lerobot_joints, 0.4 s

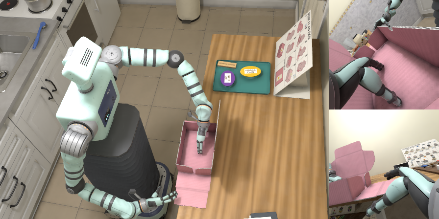R joints -18 14 6 97 133 -47 -34, 369 -244 894, 43 86 -28, 87 -31 39, 81, tips 13 -11 103, 18 89 104, 4 89 105. L joints 80 33 -108 70 -42 33 96, 485 42 873, 0 -2 -100, -3 100 -2, 81, tips 13 10 103, 18 -89 104, 4 -89 105. Torso joints 340. Base. Camera 694 -820 2454, -23 54 -81, 97 21 -13
{"right_j1.pos": -17.5, "right_j2.pos": 14.3, "right_j3.pos": 6.0, "right_j4.pos": 96.6, "right_j5.pos": 132.8, "right_j6.pos": -47.5, "right_j7.pos": -34.0, "right_grip.pos": 100, "right_thumb_x.pos": 13.0, "right_thumb_y.pos": -11.0, "right_thumb_z.pos": 103.1, "right_index_x.pos": 17.8, "right_index_y.pos": 88.8, "right_index_z.pos": 104.3, "right_middle_x.pos": 3.8, "right_middle_y.pos": 89.5, "right_middle_z.pos": 104.9, "left_j1.pos": 79.7, "left_j2.pos": 32.8, "left_j3.pos": -107.7, "left_j4.pos": 70.1, "left_j5.pos": -42.2, "left_j6.pos": 33.2, "left_j7.pos": 95.9, "left_grip.pos": 100, "left_thumb_x.pos": 12.7, "left_thumb_y.pos": 10.4, "left_thumb_z.pos": 103.3, "left_index_x.pos": 17.6, "left_index_y.pos": -88.9, "left_index_z.pos": 104.3, "left_middle_x.pos": 3.8, "left_middle_y.pos": -89.1, "left_middle_z.pos": 105.3, "t1.pos": 340.4, "forward.pos": 0.0, "left.pos": 0.0, "turn_left.pos": 0.0}

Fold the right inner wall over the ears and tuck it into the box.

{"right_j1.pos": -11.3, "right_j2.pos": 7.7, "right_j3.pos": 12.7, "right_j4.pos": 68.9, "right_j5.pos": 161.4, "right_j6.pos": -80.5, "right_j7.pos": -37.9, "right_grip.pos": 100, "right_thumb_x.pos": 13.0, "right_thumb_y.pos": -11.0, "right_thumb_z.pos": 103.5, "right_index_x.pos": 17.9, "right_index_y.pos": 89.0, "right_index_z.pos": 104.4, "right_middle_x.pos": 3.8, "right_middle_y.pos": 89.4, "right_middle_z.pos": 105.0, "left_j1.pos": 79.9, "left_j2.pos": 31.6, "left_j3.pos": -108.9, "left_j4.pos": 68.8, "left_j5.pos": -42.6, "left_j6.pos": 33.8, "left_j7.pos": 96.5, "left_grip.pos": 100, "left_thumb_x.pos": 13.1, "left_thumb_y.pos": 10.7, "left_thumb_z.pos": 103.6, "left_index_x.pos": 17.5, "left_index_y.pos": -88.9, "left_index_z.pos": 104.5, "left_middle_x.pos": 4.4, "left_middle_y.pos": -85.1, "left_middle_z.pos": 107.4, "t1.pos": 340.1, "forward.pos": 0.1, "left.pos": 0.0, "turn_left.pos": 0.0}
